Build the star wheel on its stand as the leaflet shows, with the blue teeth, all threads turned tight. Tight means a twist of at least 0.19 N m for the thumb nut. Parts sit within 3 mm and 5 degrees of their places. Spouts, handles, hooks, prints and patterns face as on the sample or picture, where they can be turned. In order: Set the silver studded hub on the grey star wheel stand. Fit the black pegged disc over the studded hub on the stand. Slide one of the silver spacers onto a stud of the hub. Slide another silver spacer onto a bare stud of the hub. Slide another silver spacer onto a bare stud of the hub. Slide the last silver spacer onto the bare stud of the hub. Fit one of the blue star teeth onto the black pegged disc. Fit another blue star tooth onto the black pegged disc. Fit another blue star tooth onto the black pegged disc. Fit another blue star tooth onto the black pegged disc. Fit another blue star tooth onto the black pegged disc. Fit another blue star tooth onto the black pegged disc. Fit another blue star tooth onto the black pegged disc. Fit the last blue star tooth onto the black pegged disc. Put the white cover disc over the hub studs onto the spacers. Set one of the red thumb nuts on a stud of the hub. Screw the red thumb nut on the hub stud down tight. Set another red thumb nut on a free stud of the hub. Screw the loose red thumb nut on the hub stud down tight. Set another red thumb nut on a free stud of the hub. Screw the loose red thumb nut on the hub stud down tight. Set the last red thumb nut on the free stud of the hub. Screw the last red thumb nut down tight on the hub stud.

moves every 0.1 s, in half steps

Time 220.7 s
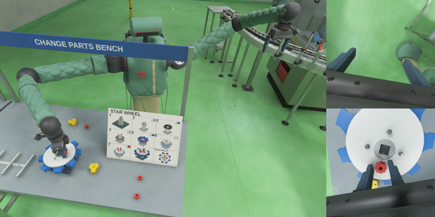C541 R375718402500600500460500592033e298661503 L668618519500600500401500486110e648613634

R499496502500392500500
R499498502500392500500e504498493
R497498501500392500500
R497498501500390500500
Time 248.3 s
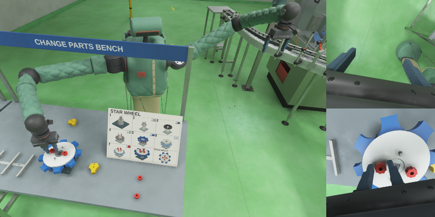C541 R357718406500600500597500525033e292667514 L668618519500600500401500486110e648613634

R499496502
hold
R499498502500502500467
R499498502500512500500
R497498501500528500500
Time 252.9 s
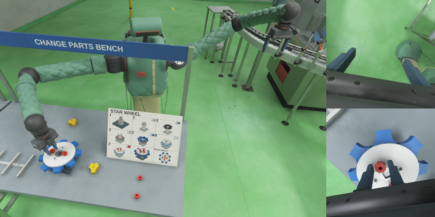C541 R357717406500600500538500592033e292667514 L668618520500600500401500486110e648613634

R499500502500396500500
R499500502500392500500e505496491
R499498502500392500500
R499496502498394499500
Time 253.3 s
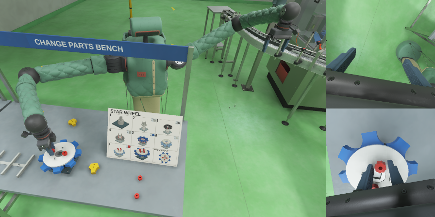C541 R357717406500600500472500596033e292666514 L668618519500600500401500486110e648612634

R499498502500392500500
R497498501500392500500
R497498501500392500500e504496493
R499498502500394500500
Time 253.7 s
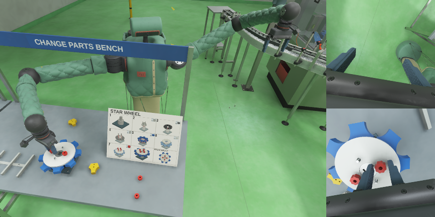C541 R357718406500600500408500539033e292667514 L668618519500600500401500486110e648613634

R499496502500392500500
R499498502500392500500
R499498502500390500500e501500496
R499498502500394500500
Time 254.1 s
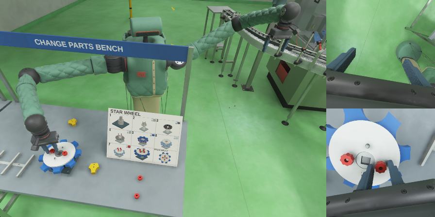C541 R357718406500600500408500462033e292667514 L668618519500600500401500487110e648612634

R499496502500392500500
R499498502500392500500
R499498502500392500500e504496495
R497498501500392500500
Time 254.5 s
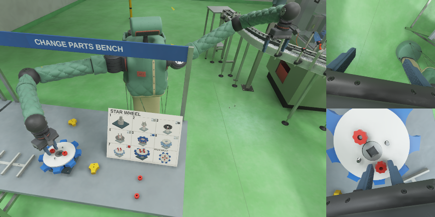C541 R357718406499600500462500407033e292667514 L668618519500600500401500486110e648612634

R497496501500392500500
R499498502500394500500
R499498502500394500500
R499498502500394500500e504496493
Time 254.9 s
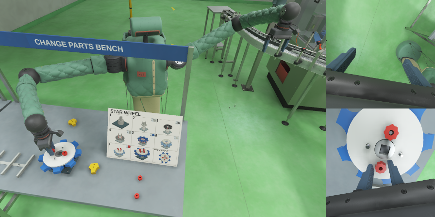C541 R357717406500600500539500408033e292667514 L668618519500600500401500486110e648612634

R499498502500392500500
R499496502500392500500
R499498504502392501500
R499498502500394500500
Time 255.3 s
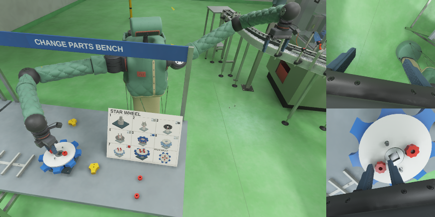C541 R357717406500600500593500462033e292667514 L668618519500600500401500486110e648612634

R499498502500392500500e504496493
R497498501500400500500
R499496502500436500500
R499498502
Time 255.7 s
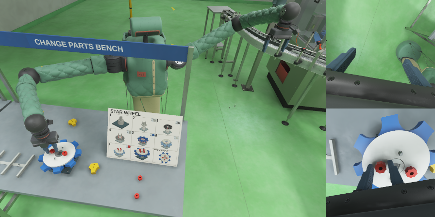C541 R357717406500600500596500528033e292667514 L668618519500600500401500486110e648612634

hold
R499498502500500500500
hold
R499498502500502500467
R499496502500506500500
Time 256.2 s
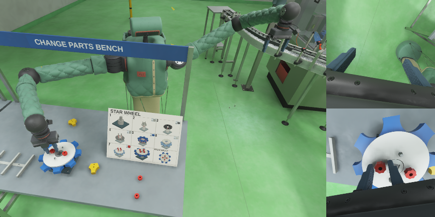C541 R357717406500600500596500529032e292667514 L668618519500600500401500486110e648612634

R499496502500518500500
R499496502500552500500
R499496502500586500500
R499496502500604500500e504496493
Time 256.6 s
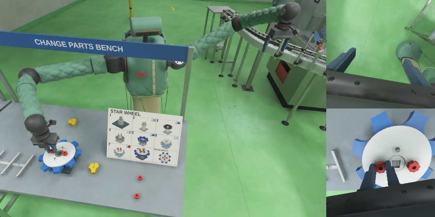C541 R357717406500600500600500494023e292667514 L668618519500600500401500487110e648612634

R499496502500608500500
R499496502500608500500
R499496502500610500500
R499496502500610500500e504494493
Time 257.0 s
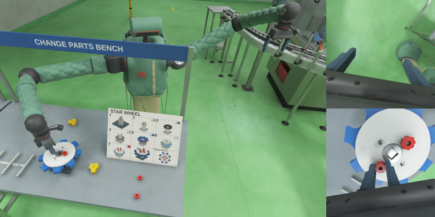C541 R357718406500600500566500425023e292667514 L668618519500600500401500486110e648613634

R499496502500608500500
R499496502500606500500
R499496502500606500500
R499496502500608500500
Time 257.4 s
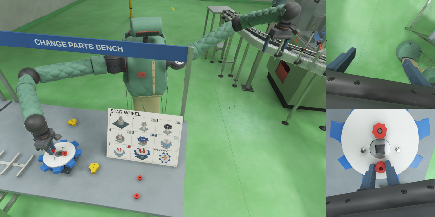C541 R357718405500600500503500400023e292667514 L668618519500600500401500486110e648613634

R499496502500608500500
R499496502500608500500e505494491
R499496502500608500500
R499496502500608500500
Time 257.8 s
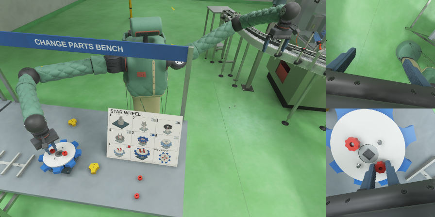C541 R357718405500600500424500435023e292667514 L668618519500600500401500486110e648613634

R499496502500606500500
R499496502500606500500
R499496502500608500500e505498491
R499496502500608500500
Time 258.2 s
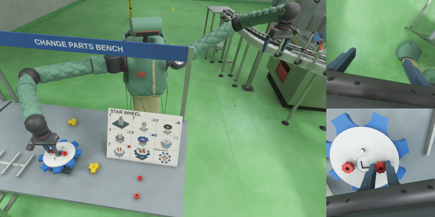C541 R357718405500600500400500507023e292667514 L668618519500600500401500487110e648613634

R499496502500608500500
R499496502500606500500e505496491
R499496502500606500500
R499496502500608500500
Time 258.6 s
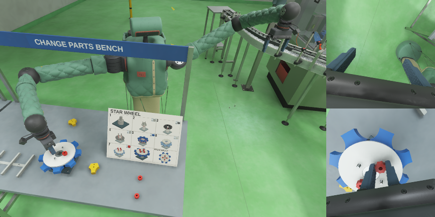C541 R357718405500600500428500569023e292667514 L668618519500600500401500486110e648613634

R499494502500606500500
R499494502500608500500e505496491
R499494502500610500500
R499494502500608500500
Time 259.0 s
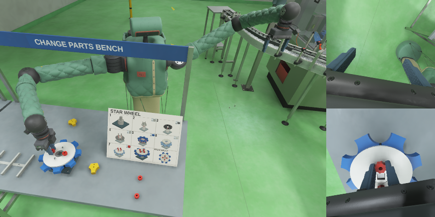C541 R357718405500600500498500600023e292666514 L668618519500600500401500486110e648613634

R499494502500600500500
R499494502500564500500
R499494502500526500500
hold
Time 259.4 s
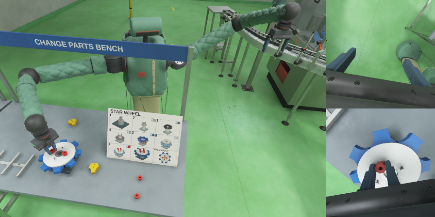C541 R357718405500600500553500585023e292667514 L668618519500600500401500486110e648613634

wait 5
R499492502
hold
hold
R499494502500490500510
R499496502500472500500
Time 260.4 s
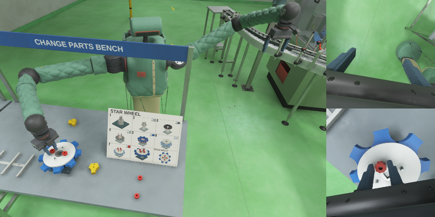C541 R357717405500600500549500587033e292667514 L668618519500600500401500486110e648613634

R501498504500438500500e504494493
R499500502500406500500
R499498502500388500500
R499500502500384500500
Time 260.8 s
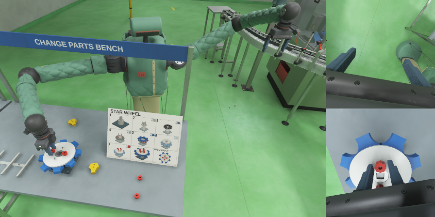C541 R357717406500600500482500598033e292667514 L668618519500600500401500486110e648613634

R499498502500384500500e505498491
R497498501500388500500
R499496502500386500500
R499498504500386500500
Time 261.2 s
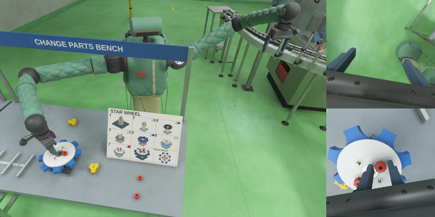C541 R357717406500600500415500553033e292667514 L668618519500600500401500486110e648613634

R499498502500386500500e505498491
R499498502500386500500
R499496502500386500500
R499498502500386500500
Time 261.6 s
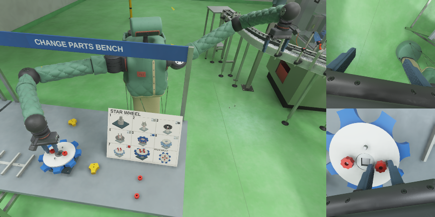C541 R357717406500600500402500482033e292667514 L668618519500600500401500486110e648613634

R499498502500388500500e504496493
R499498502500386500500
R499496502500384500500
R499498502500386500500
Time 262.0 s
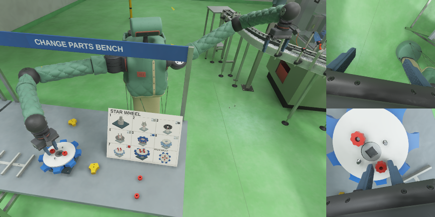C541 R357717406500600500457500410033e292667514 L668618519500600500401500486110e648613634

R497498501500386500500e504498493
R497498501500388500500
R499496502500384500500
R499498502500386500500
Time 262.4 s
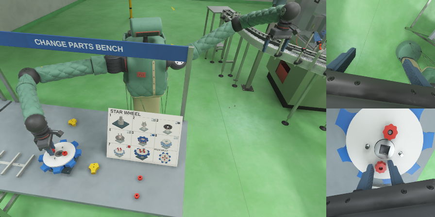C541 R357717406500600500528500404033e292667514 L668618519500600500401500487110e648613634

R499498502500386500500e505498491
R499498502500386500500
R499496502500386500500
R499498504502386501500
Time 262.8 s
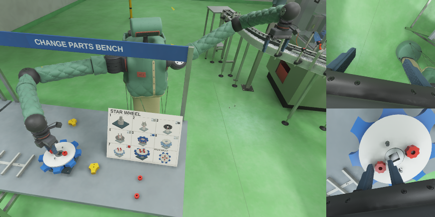C541 R357717406500600500594500466033e292667514 L668618519500600500401500486110e648613634

R499498502502386501500e505494491
R499498502500394500500
R499496502498434499500
R499498502500476500500
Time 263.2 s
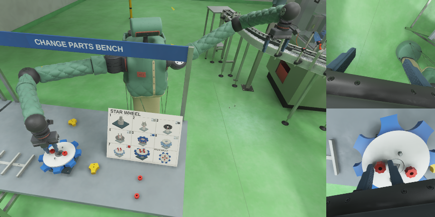C541 R357718406500600500597500525033e292667514 L668618519500600500401500487110e648613634

hold
R497498501
R497498501500502500467
R499498502500510500500
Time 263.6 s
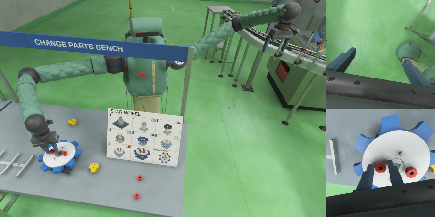C541 R357718405500600500597500525033e292667514 L668618519500600500401500486110e648613634

R499498502500526500500
R499498502500562500500
R499498502498596499500
R499498502498612499500
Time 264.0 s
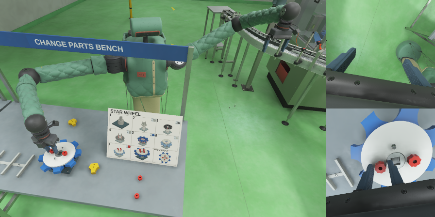C541 R357718405500600500599500484033e292667514 L668618519500600500401500487110e648613634

R499496502500612500500e501498496
R499496502500614500500
R499496502500614500500
R499496502500614500500e504496493
